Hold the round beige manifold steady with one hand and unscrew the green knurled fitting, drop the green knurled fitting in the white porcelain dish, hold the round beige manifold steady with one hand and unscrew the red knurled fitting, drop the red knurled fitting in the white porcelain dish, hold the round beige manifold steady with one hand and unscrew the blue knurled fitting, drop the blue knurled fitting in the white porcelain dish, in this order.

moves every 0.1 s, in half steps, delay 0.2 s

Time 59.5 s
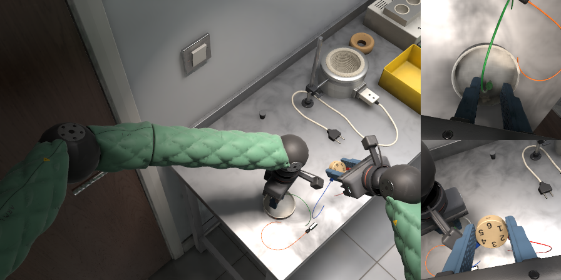C558 R559752384459570559582499557039e595738228 L525791379491599488442485420027e418684356

L498480500500500500519
L497460503495500503500
L495440505491500506500
L491424508487500507500e520470508
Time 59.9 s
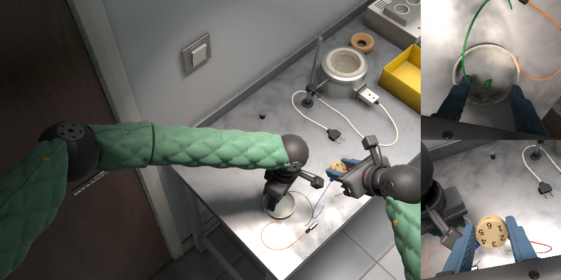C558 R559752384459570559582499557039e595738228 L525788380491599488442485420060e417682357

L490424508486500509500e524468507
L491440506488500509500
L495458503489500506500
L496478499
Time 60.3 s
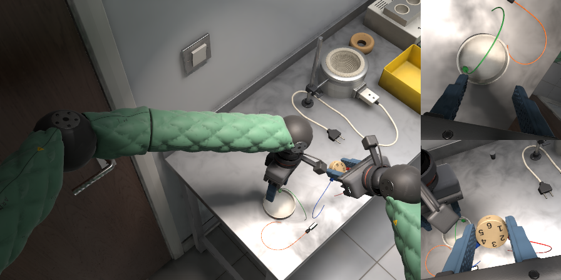C558 R559752384459570559582499557039e595738228 L524774382485597480444475421060e418675360

L496490499
hold
hold
hold
